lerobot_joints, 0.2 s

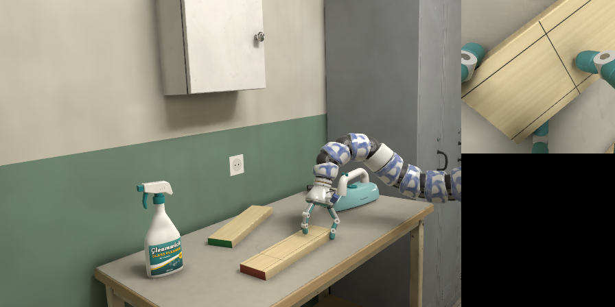R joints -32 13 12 24 47 -40 15, 692 215 28, -1 40 -92, 84 50 21, 93, tips 0 -61 147, 41 23 146, -46 30 147. Torso joints 514. Camera -59 1285 517, 71 -68 -16, -70 -72 -6
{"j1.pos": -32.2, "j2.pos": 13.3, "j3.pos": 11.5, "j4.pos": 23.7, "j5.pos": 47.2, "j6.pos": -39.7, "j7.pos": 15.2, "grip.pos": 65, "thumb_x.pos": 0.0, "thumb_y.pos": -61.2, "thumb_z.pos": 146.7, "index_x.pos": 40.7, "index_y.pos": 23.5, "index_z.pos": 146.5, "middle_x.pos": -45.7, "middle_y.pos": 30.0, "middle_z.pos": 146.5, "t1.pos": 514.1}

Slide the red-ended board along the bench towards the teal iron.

{"j1.pos": -29.7, "j2.pos": 12.1, "j3.pos": 16.9, "j4.pos": 25.0, "j5.pos": 59.8, "j6.pos": -39.5, "j7.pos": 18.2, "grip.pos": 55, "thumb_x.pos": 0.0, "thumb_y.pos": -57.1, "thumb_z.pos": 147.0, "index_x.pos": 40.9, "index_y.pos": 23.1, "index_z.pos": 146.5, "middle_x.pos": -42.0, "middle_y.pos": 22.4, "middle_z.pos": 146.4, "t1.pos": 511.7}
